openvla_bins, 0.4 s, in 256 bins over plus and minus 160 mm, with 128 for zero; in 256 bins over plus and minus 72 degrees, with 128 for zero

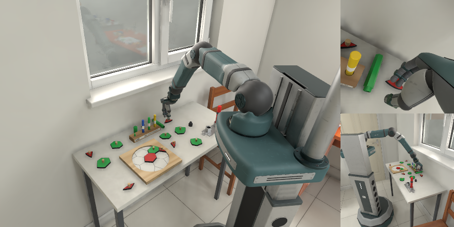R -18 17 1473, 3 93 36, -39 -32 86, 27, tips 15 26 125, 24 67 125, 7 67 125. Base. Camera 859, 4 -85 -52

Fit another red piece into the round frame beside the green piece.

131 127 166 126 131 128 70 128 128 128 128 128 128 128 128 128 128 128 128
